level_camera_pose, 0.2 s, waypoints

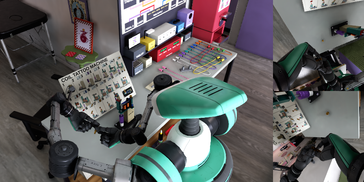R -183 879 757, -95 -17 27, -10 97 23, 0, tips 15 36 124, 16 57 125, 6 44 64, -10 41 57, -21 41 52. L -189 873 779, 93 26 -25, 20 -95 -23, 1, tips 15 -35 124, 16 -57 126, 6 -45 63, -10 -43 56, -22 -42 51. Base. Camera 1950, 0 65 76, 100 0 0
R454720439405483527490597523000t500500500i500500500m500500500r500500500l500500500 L453718445593526475520405477001t500500500i500500500m500500500r500500500l500500500 B500500500

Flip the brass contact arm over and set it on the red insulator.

Rt502517494i503484493m500501499r499501499 L453718445593526475520405477002t500501500i500499500
